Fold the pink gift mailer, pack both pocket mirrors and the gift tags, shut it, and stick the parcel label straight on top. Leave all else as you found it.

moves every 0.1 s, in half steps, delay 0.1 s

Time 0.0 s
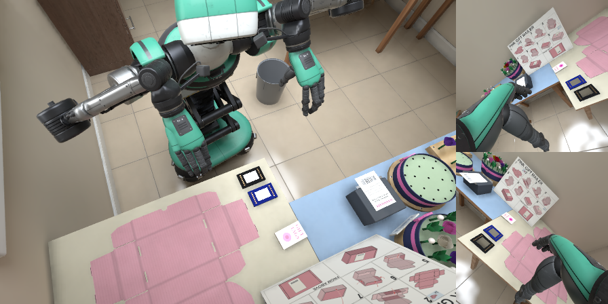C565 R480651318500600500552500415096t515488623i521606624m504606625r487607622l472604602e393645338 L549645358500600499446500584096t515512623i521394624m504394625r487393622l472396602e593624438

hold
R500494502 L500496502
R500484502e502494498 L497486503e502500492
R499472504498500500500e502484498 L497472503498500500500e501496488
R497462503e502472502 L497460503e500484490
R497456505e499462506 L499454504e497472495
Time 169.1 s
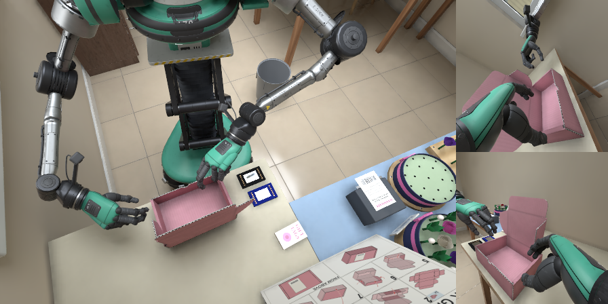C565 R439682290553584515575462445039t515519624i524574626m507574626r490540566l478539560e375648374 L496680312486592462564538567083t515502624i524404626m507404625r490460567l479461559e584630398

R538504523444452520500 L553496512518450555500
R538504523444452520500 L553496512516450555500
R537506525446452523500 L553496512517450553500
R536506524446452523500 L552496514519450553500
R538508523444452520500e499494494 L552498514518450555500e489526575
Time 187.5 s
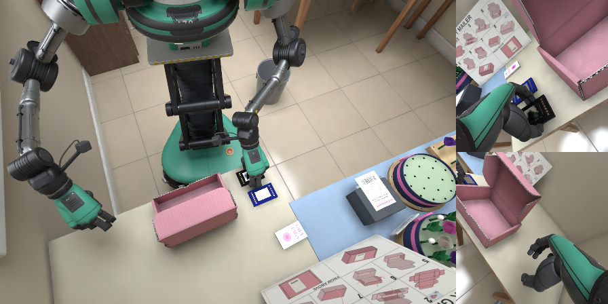C565 R415677283500600500569500427040t516519625i524574625m507574626r490540566l478539560e364638375 L521709323500600500462500592050t516486624i523421626m506421625r490460561l479460556e556662420

L500470500r500500497l500500498
L500464500
L500456500r500499498l500499498
L500460500
L502478502
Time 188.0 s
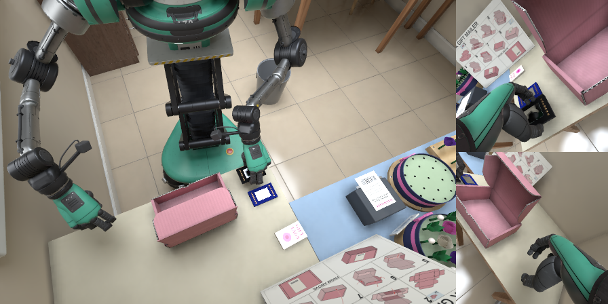C565 R415677283500600500569500427040t516519625i524574625m507574626r490540566l478539560e364638375 L521700323500600500462500592050t516486624i524421625m506421625r491459558l479459552e557662419

Lr499499499l500499499
L500500500
hold
L494476501r500499499
L487432503
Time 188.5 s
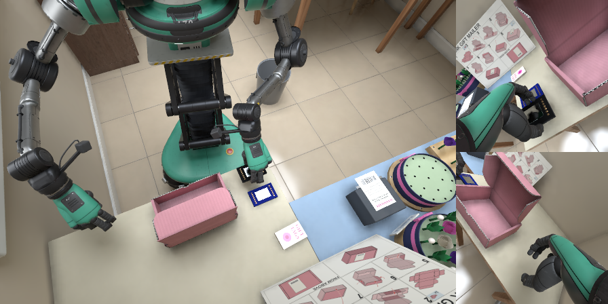C565 R415677283500600500569500427040t516519625i524574625m507574626r490540566l478539560e364638375 L521696324500600500462500592050t516486624i524421625m506421625r490458556l478458552e557662419

L464416506
L428438510e464510461
L405470503e443514454
L401490484500498500500e432514448
L405498466e427508443
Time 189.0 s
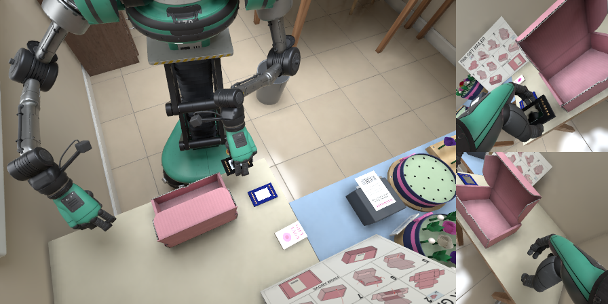C565 R415677283500600500569500427040t516519625i524574625m507574626r490540566l478539560e364638375 L503685323500600500461500592050t516486624i524421625m506421625r490458556l478458551e546664408

L410500455e427500441
L412500452e429494441
L414500452
L414500452
L415500450e439472441
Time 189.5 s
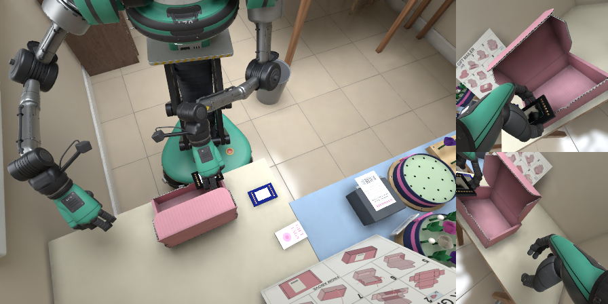C565 R415677283500600500569500427040t516519625i524574625m507574626r490540566l478539560e364638375 L481685311500600500461500592050t516486624i524421625m506421625r490458556l478458551e527662393

L430510447e466462433
L458524441e488456434
L486540442e504462446
L506550448e508474465
L515560462e511486480
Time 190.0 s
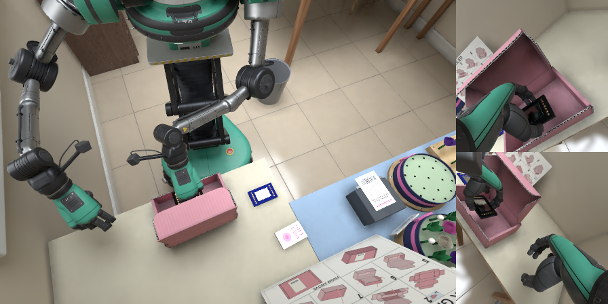C565 R415677282500600500569500427040t516519625i524574625m507574626r490540566l478539560e364638375 L471692296501600500461500592050t516486624i524421625m506421625r490458556l478458551e523653378

L511564478e511490488
L508564492e505496495
L505554497
L502542498
L500530500e498500498
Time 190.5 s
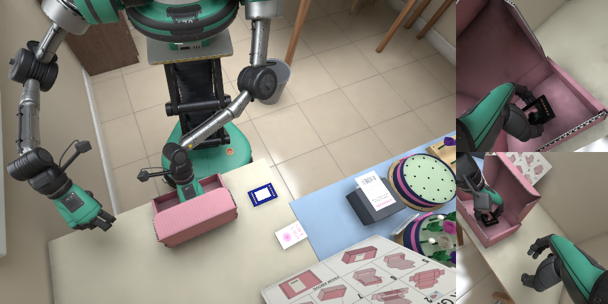C565 R415677283500600500569500427040t516519625i524574625m507574626r490540566l478539560e364638375 L473707293500600500461500592050t516486624i524421625m506421625r490458556l478458551e523652377

L502518500e503498495
L502508500
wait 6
Lt500490499i500505499m500506499
Lt500501500i500501500m500501500
Li500499500m500499500
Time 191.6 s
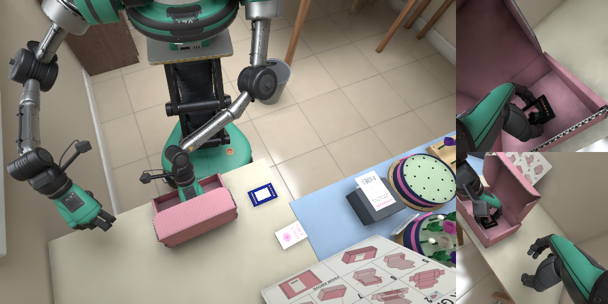C565 R415677283500600500569500427040t516519625i524574625m507574626r490540566l478539560e364638375 L473709293500600499461500592051t516486624i524421625m507421625r490458556l478458551e524652377

Lt500501500i500498500m500498500
Lt500501500i500497500m500497500
Lt500502500i500497500m500497500
Lt500508500i500492500m500490500r500500503l500501502
Lt500508500i500492500m500487500r500501504l501503503
Li500494500m500487500r500503504l501502505
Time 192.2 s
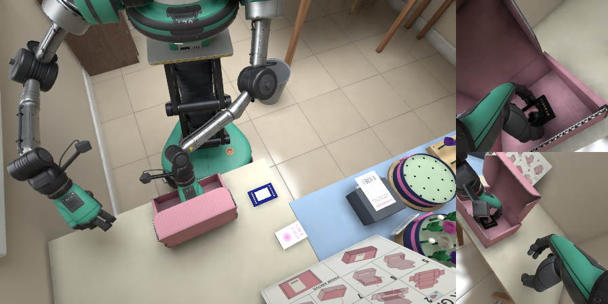C565 R415677283500600500569500427040t516519625i524574625m507574626r490540566l478539560e364638375 L473709293500600500461500592068t515495625i524412625m507412625r490458559l478460553e524652377

Lr500501505
Lr500500504l500501503
Lr500499503l500500502
L502488500m499500500r500500502l500500502
L502466500m499501500r500500502
